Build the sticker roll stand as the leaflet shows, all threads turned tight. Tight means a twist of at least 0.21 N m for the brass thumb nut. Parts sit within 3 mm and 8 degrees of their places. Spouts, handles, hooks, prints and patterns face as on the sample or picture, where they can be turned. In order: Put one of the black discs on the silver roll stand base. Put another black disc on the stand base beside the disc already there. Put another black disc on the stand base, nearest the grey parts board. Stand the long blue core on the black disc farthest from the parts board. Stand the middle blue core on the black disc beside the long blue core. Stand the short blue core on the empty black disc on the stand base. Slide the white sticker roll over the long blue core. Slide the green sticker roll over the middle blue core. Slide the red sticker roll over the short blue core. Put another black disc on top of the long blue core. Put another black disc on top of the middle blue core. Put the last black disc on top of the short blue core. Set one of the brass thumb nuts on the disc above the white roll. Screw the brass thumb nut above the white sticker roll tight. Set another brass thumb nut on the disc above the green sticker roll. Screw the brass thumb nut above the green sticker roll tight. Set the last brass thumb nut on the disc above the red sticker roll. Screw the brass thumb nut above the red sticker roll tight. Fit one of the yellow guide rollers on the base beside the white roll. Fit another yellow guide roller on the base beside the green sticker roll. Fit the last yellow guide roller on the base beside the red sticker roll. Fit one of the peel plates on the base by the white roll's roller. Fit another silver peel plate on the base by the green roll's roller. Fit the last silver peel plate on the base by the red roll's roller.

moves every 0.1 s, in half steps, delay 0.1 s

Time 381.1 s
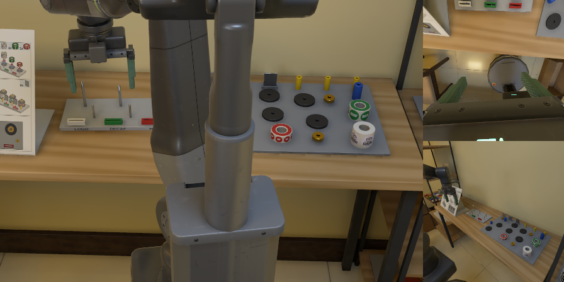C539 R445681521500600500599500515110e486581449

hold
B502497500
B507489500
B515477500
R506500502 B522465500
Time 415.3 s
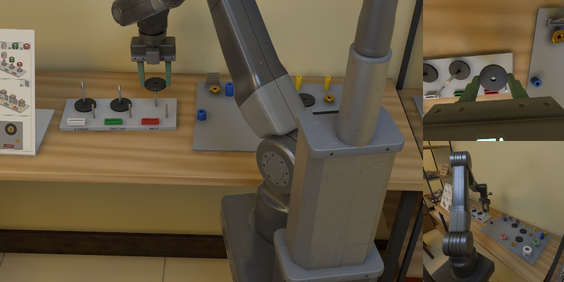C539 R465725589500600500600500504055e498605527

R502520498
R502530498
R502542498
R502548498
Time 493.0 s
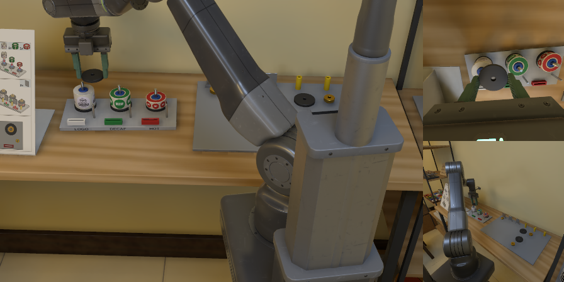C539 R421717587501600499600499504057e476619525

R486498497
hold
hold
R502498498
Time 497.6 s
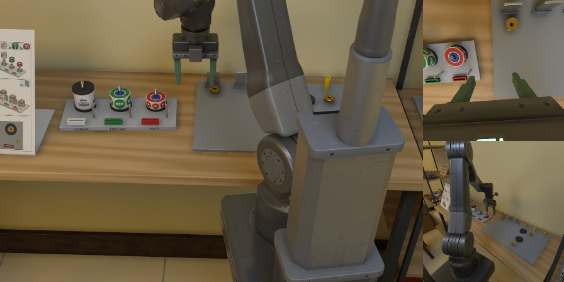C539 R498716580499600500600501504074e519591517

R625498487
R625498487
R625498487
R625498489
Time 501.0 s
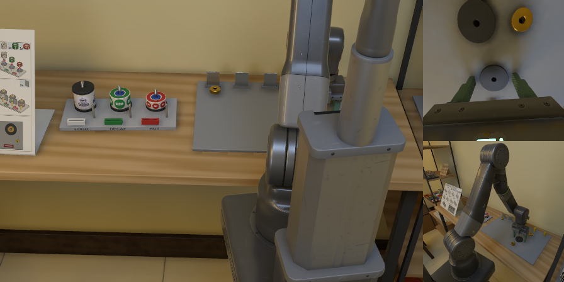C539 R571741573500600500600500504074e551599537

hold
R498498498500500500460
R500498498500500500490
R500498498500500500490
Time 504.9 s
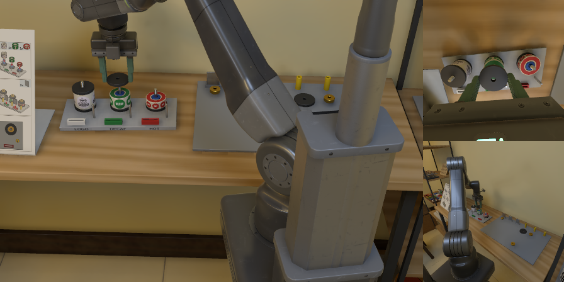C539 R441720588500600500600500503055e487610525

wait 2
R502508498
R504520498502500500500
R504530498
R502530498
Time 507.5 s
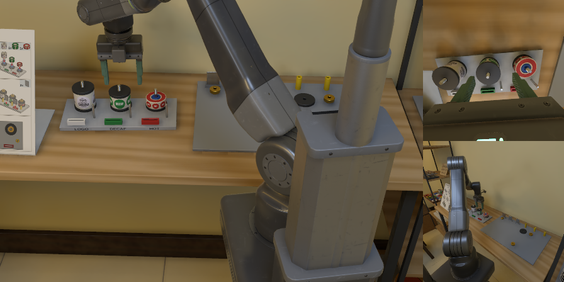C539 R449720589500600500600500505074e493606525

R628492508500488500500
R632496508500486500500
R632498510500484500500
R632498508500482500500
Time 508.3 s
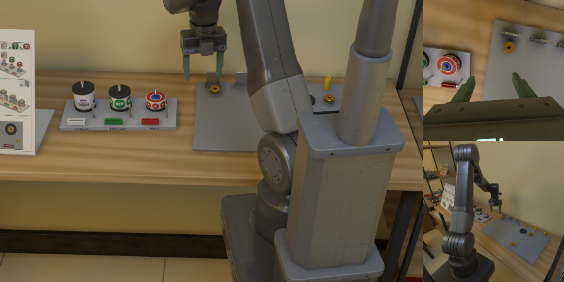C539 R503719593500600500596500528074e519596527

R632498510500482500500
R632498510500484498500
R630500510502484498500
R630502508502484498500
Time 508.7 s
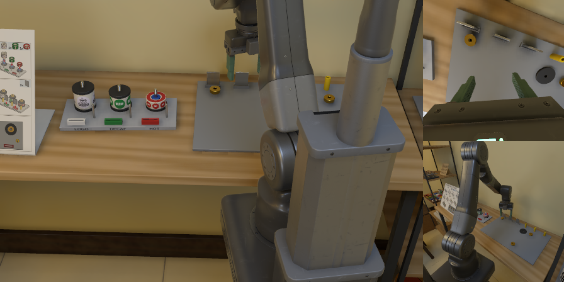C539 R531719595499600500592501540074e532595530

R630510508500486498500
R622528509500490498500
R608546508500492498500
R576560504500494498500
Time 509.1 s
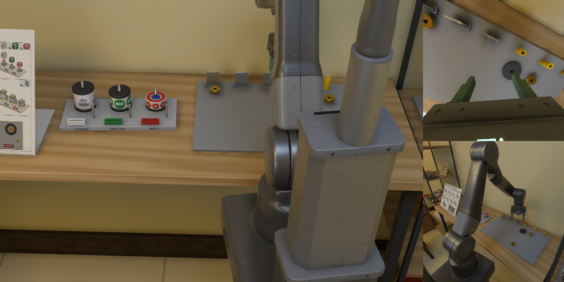C539 R558723597500600500587500548074e544598536

R544564503
R516548499
R504526498
hold
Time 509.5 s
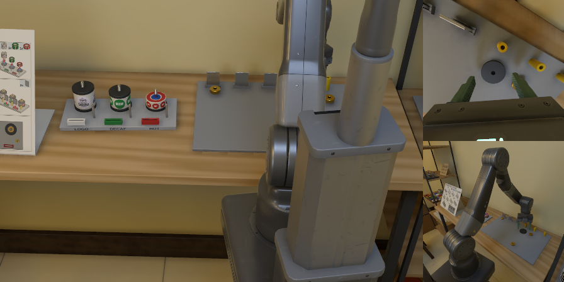C539 R566734598500600500586500550074e547604543

hold
hold
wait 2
R496500500
hold
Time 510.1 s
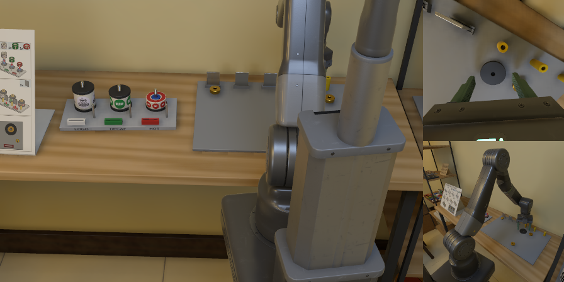C539 R566735598500600500587500550074e547604543

R496498498
hold
hold
R500512498
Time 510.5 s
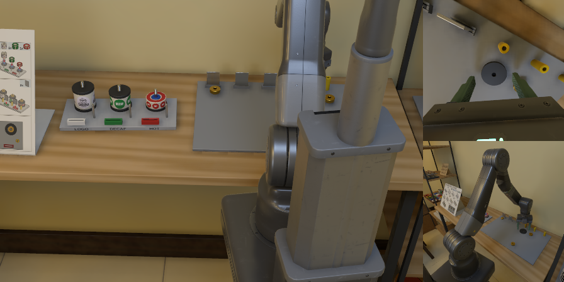C539 R566735598500600500587500550074e547604543

R500526498
R500528498
R500518500
R500510498
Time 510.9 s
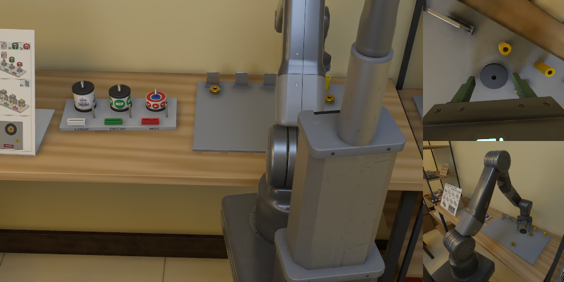C539 R566740598500600500587500550074e547606546

hold
hold
hold
R500498498500500502460
R500498498500500502460
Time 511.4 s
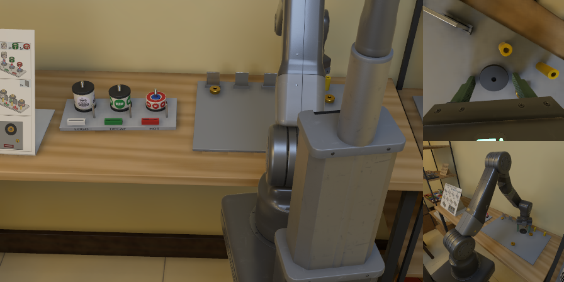C539 R566741598500600500586500550074e547607547

R500498498502500500460
R498498498502500498460
R498498498500500500490
R500498500500500500490
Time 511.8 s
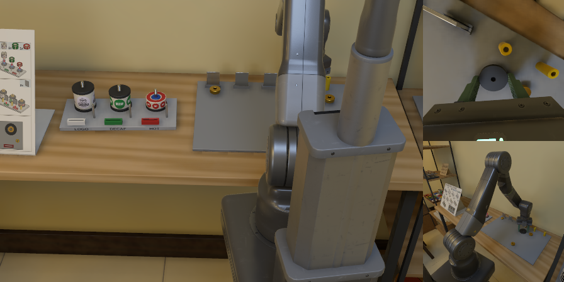C539 R566741598500600500587500550057e547607547

R500496500500500500490
R500490498
R500472498
R500446498
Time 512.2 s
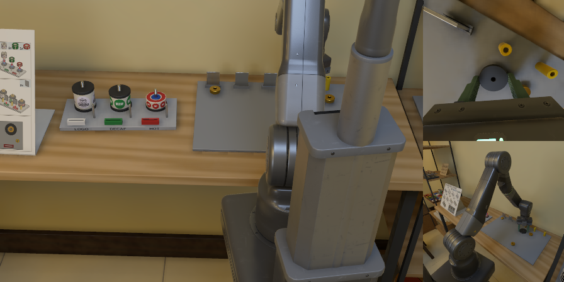C539 R566739598500600500587500550057e547605545

R484430497500502500500
R458430494500506500500
R424444492500510500500
R395464488500514500500
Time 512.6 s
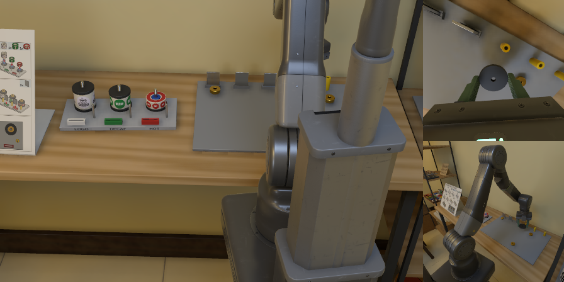C539 R560726597500600501588500548057e542598536

R377482487500516500500
R369494486500518500500
R367498486500520502500
R367500486500522502500
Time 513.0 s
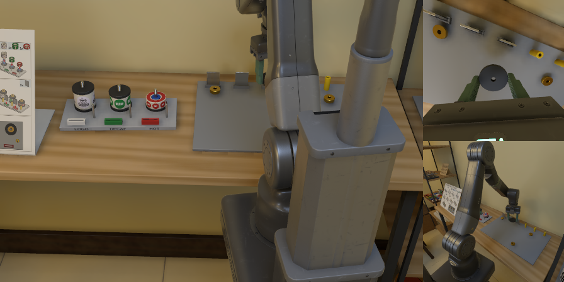C539 R534722595501600500593499536057e529596531

R368500488500522502500
R368500488500522502500
R369500486500522502500
R369500486500520502500
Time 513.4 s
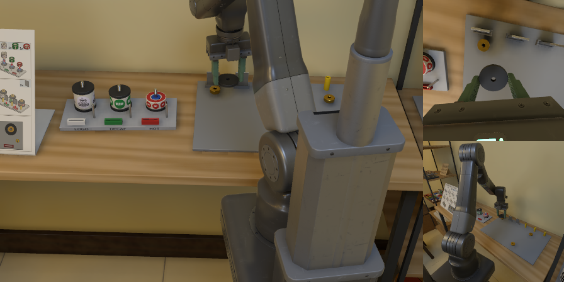C539 R506723592501600500598499521057e516598528

R371500486500518502500
R370500488500516502500
R380500489500514500500
R400500490500510500500
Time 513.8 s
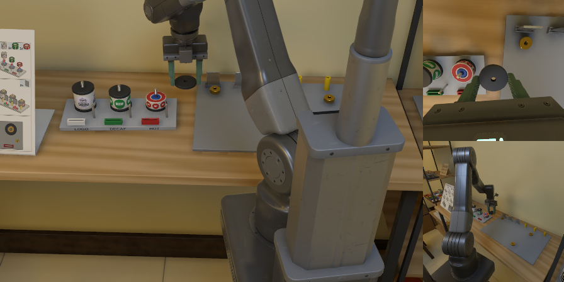C539 R478723590500600500600500508057e503602527

R430498492500506502500
R462498496
R484498497
hold
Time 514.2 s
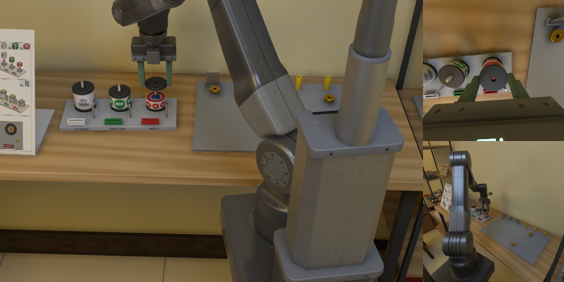C539 R465723589500600500600500504057e498604526

hold
hold
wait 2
R506498500
hold
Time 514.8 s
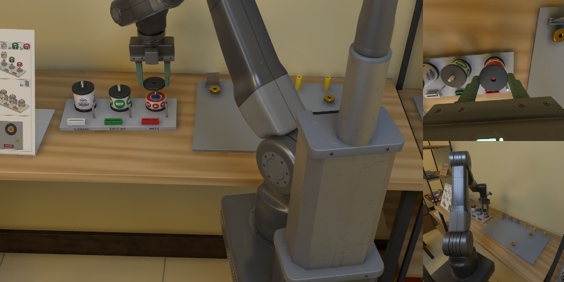C539 R465723589500600500600500504057e498604526

R504498498
hold
hold
R502510498
R502522498
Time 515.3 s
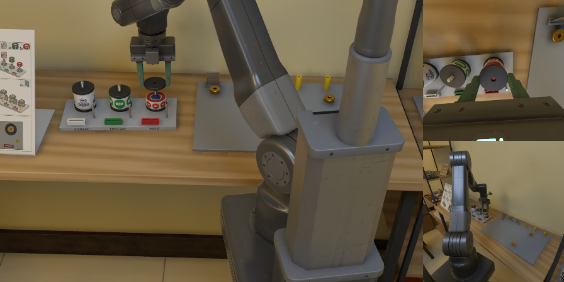C539 R465724589500600500600500504057e498604527

R502530498
R502530498
R502528498
R502522498
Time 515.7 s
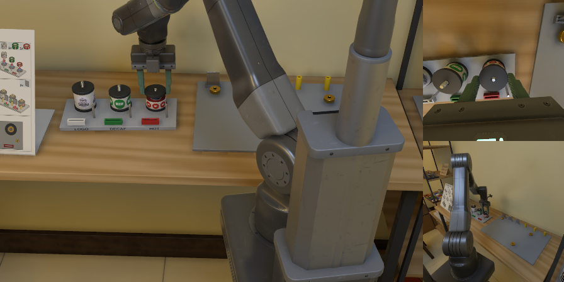C539 R465731589500600500600500504057e496607529

R502512498
hold
hold
R502500498500500500517
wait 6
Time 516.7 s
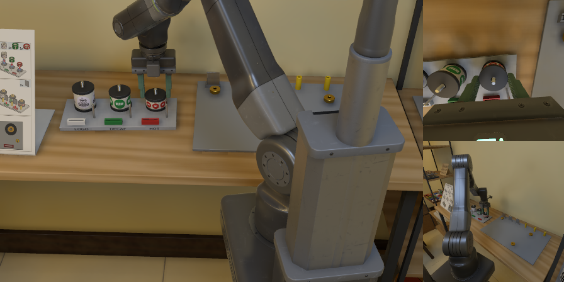C539 R465732589500600500600500504057e495608530

hold
hold
hold
R502494498
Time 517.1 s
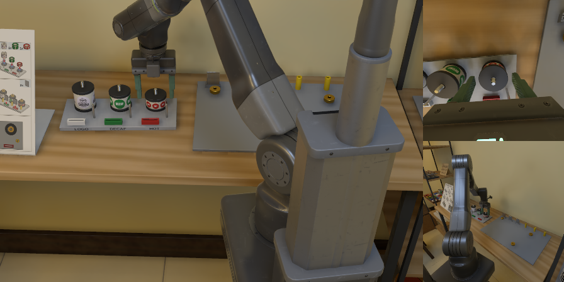C539 R465732589500600500600500504074e495608530

R502490498
R504478498
R506460500
R523454509500496500472
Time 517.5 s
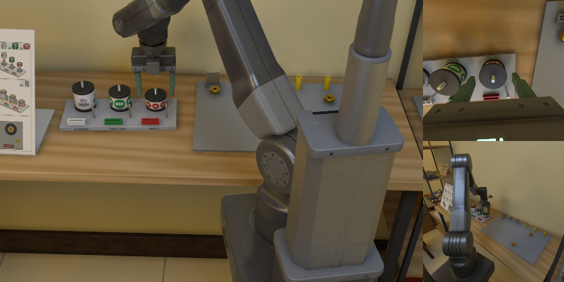C539 R465728589500600500600500504074e497606528

R555460523500490500500
R582474535500486500500
R604486544500482500500
R611494549500478500500
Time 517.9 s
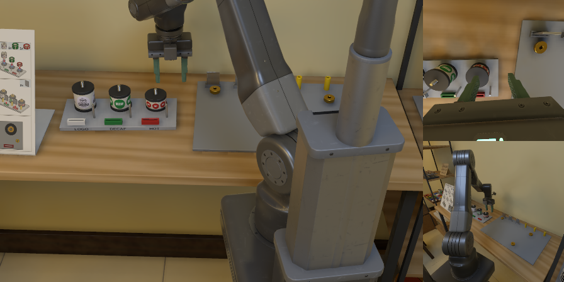C539 R481722596500600500599500514046e506602530

R613500549500478500500
R600510542500482498500
R578520533500488498500
R551524521502494498500
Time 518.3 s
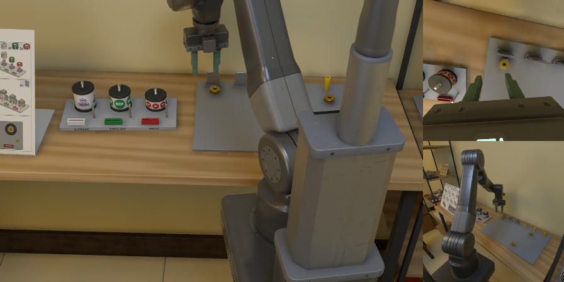C539 R501724605500600499596500527046e515604537

R524520507
R506510500
R502502498500500500500
hold
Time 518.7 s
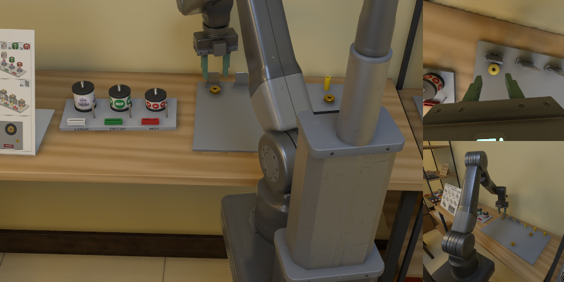C539 R505727606500600500596500528046e516605539

hold
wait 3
R498500498
hold
hold
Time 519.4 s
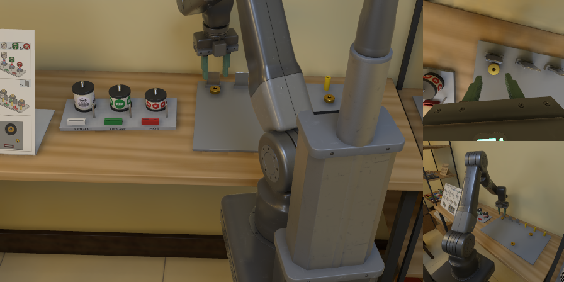C539 R504727606500600500596500527046e515605539

hold
R502516500
R502534500
R502550500
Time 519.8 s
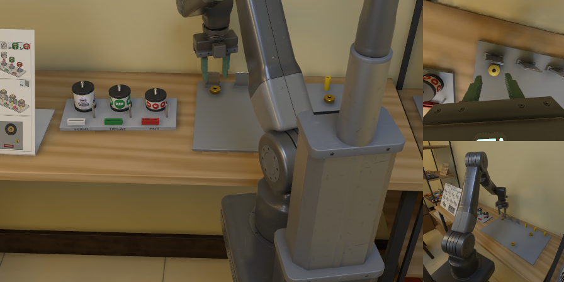C539 R504731606500600500596500527046e515607541

R502552500
R502540500
R502524498
R502510498
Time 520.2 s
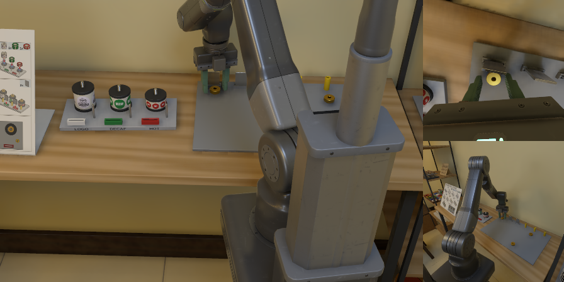C539 R505740607500600500596500527046e513611546

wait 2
R500498498
R500498498500500502460
R500498498500500502460
R500498500500500500460
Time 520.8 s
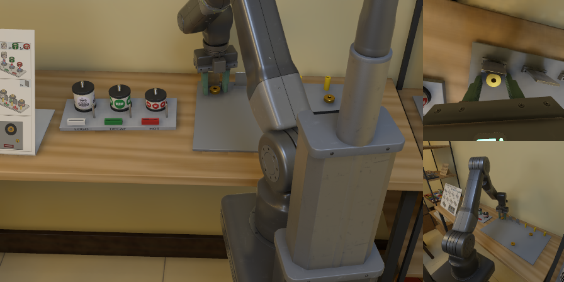C539 R505740606500600500596500528046e513612546

hold
R502500498500500500460
hold
R502498498
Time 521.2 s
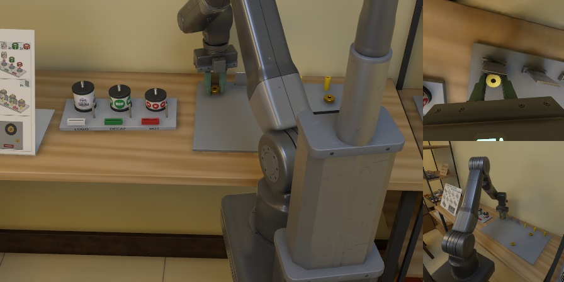C539 R504740607500600500596500528029e513612546

R500494498
R500484498
R500460498
R500438498502498500500
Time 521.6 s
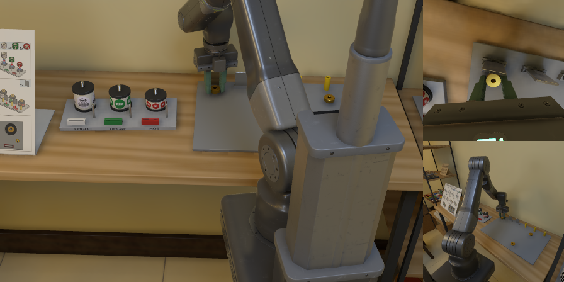C539 R504738607500600500596500527029e514610544

R490420495500490500500
R476414493500478500500
R445426487500462500500
R413448479500448500500
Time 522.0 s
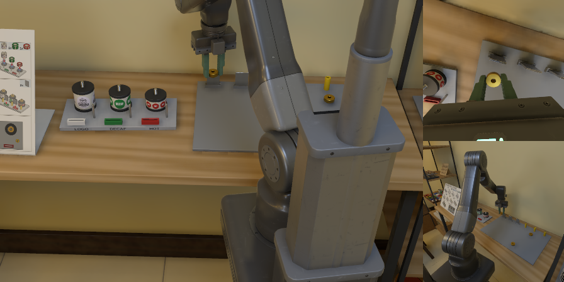C539 R501722606500600500592500538029e514602535

R391472474500436500500
R381486473500430500500
R380496471500424500500
R380498471500420500500
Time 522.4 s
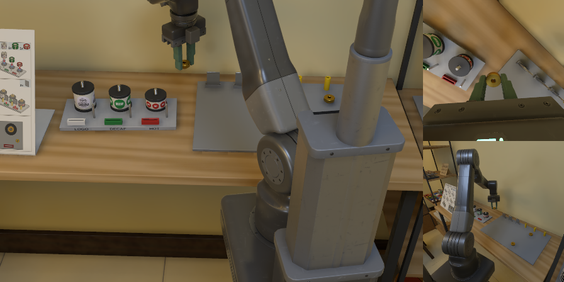C539 R477716601501600500564500577029e504603530

R380500471500418502500
R380500471500418502500
R381498473500420502500
R381498473500426502500
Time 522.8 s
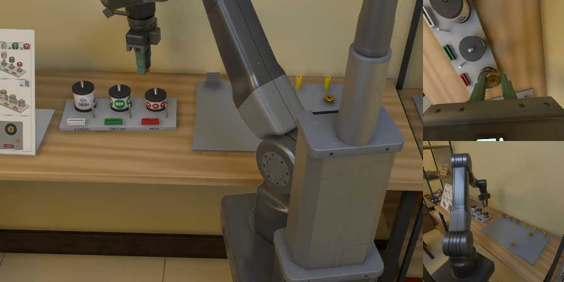C539 R451717595500600500509500600029e491609528

R384498471500434502500
R387498471502442502500
R405498476502456502500
R425498482500472500500
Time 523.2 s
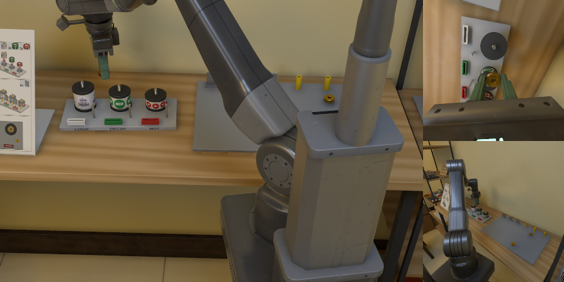C539 R427717589500600500463500593029e479616525

R455498489500486500500
R478498493
hold
hold
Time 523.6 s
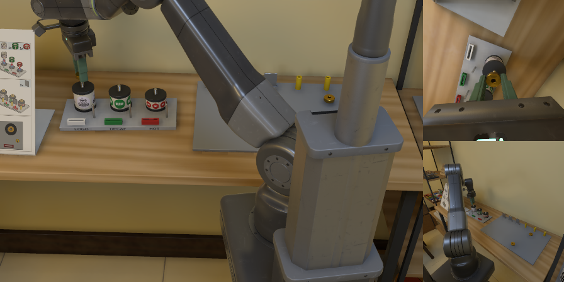C539 R418717587500600500455500589029e475620525

hold
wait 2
R504496500
hold
hold
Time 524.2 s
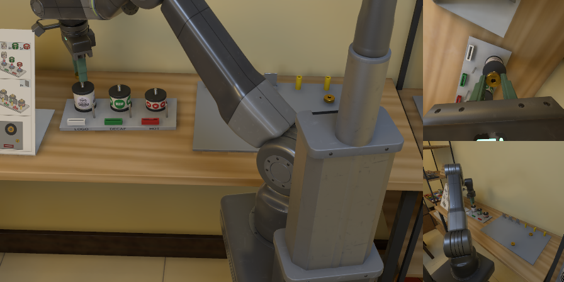C539 R418717587500600500455500589029e475619525

hold
R500506500
R498516504
R500520504
R502518500
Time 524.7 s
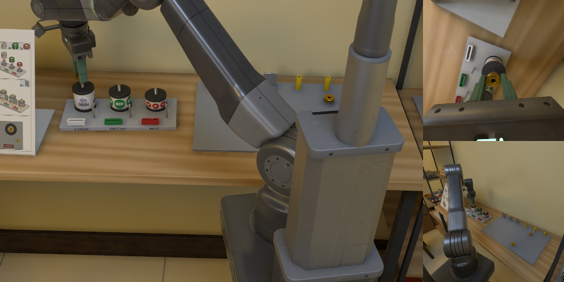C539 R417719588500600500455500589029e474621526

R502516498
R502522498
R502524498
hold
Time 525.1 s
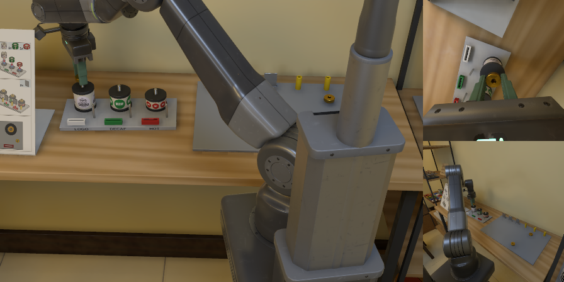C539 R417720588500600501455499589029e474622526

hold
R504504498
R504492498
R504480498
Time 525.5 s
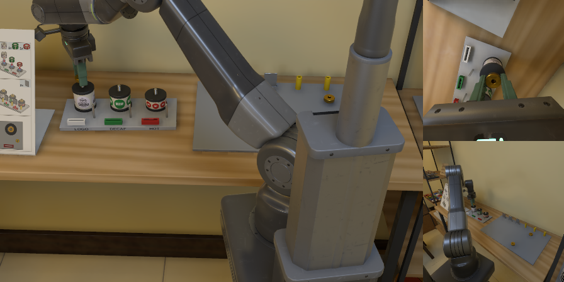C539 R417720588500600500455500589028e474622526

R504470498
R502476496
hold
hold
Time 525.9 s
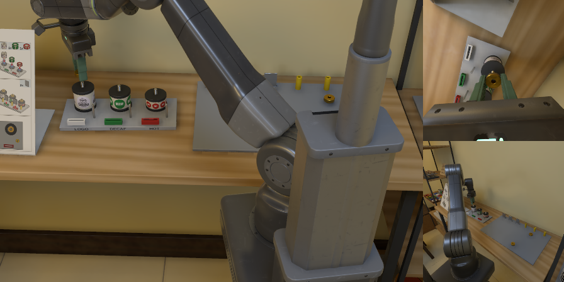C539 R417717588500600500455500589028e475620525

hold
R506508500498500506500
R508518500495500510500
R506522500496500508500
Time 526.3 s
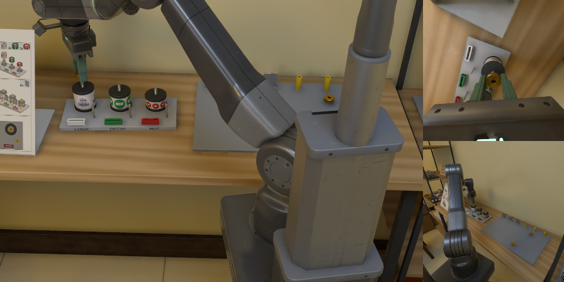C539 R418719588497600499455500589028e476620526

R502520498
R502520498
R504518498
R504510500
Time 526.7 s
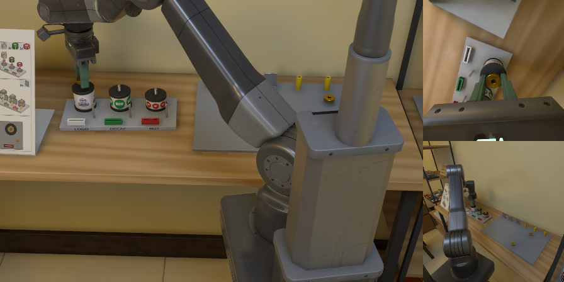C539 R418723588495600497455500589029e475621527

hold
hold
R504500500500500500511
hold
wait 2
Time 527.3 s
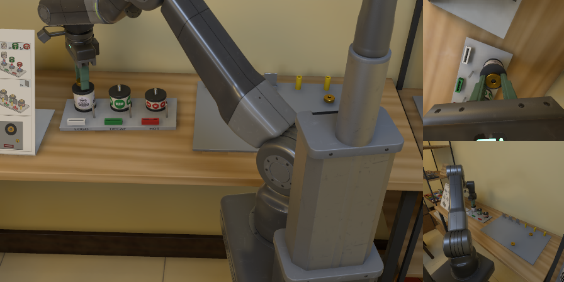C539 R418723588495600497455500589036e475622527

hold
R502498498
R502494496502500496500
R502490498504500492500
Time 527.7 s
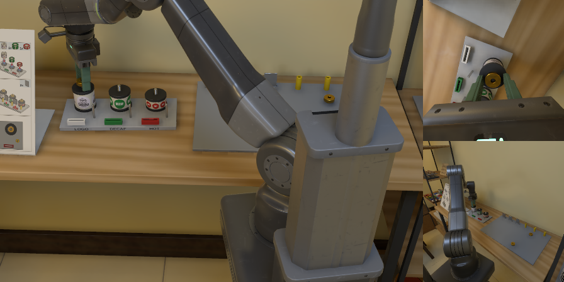C539 R418724588496600498455500589039e475622527

R500490498504500492461
hold
hold
hold
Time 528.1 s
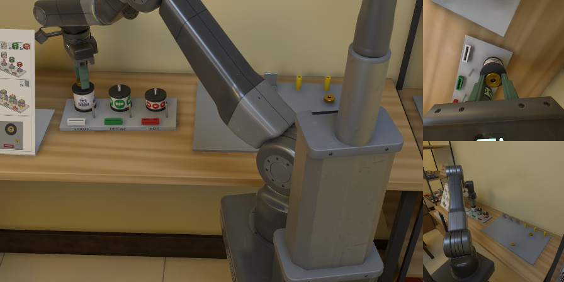C539 R418723588500600500455500589028e474622526

hold
hold
R502498498500526500500
R502500498500572500500
R502502498500606500500
